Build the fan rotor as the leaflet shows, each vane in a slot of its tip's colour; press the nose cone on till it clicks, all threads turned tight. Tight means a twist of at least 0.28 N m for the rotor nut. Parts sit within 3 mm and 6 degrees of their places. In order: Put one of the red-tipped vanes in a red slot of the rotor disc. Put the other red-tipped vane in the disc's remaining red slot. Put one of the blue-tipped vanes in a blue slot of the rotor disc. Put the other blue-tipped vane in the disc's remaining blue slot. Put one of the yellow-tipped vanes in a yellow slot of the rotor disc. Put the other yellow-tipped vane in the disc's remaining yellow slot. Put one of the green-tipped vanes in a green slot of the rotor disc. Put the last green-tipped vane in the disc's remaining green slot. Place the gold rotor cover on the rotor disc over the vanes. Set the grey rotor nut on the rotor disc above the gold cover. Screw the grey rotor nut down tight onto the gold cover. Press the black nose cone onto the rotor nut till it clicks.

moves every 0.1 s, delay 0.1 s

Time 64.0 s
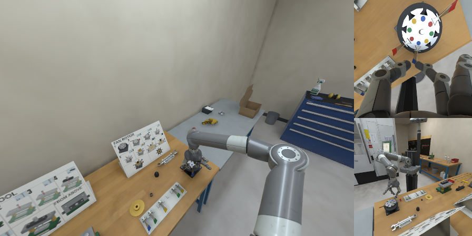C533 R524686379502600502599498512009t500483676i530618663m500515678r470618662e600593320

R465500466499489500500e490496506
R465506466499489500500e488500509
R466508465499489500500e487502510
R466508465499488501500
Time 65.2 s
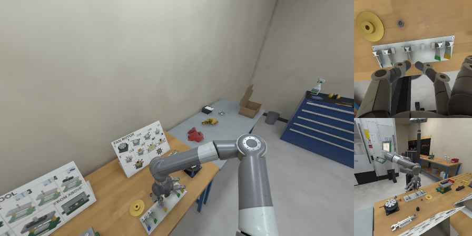C533 R478694333501600501580499560009t500483676i530624658m500515678r470624657e574594334

R466508465499489500500e460506511
R467509467499490500500e460509510
R468510469500492501500e461510508
R474513474500495501500e467510506
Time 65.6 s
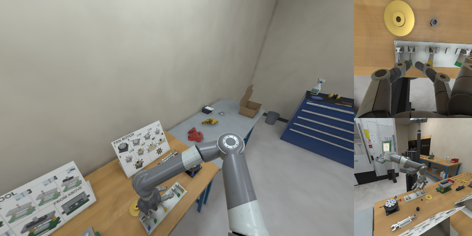C533 R463698318501600500569499572009t500483676i530624658m500515678r470624657e556596339

R484516482e477511505
R492514491500499501500
R497508497
R500504499
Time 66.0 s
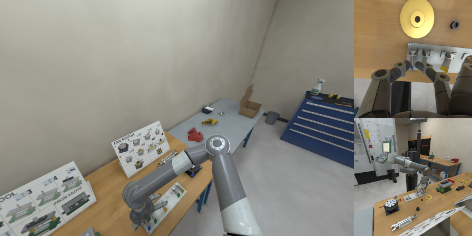C533 R457704311501600501566499575009t500483676i530624658m500515678r470624657e545601341

hold
hold
hold
hold
hold
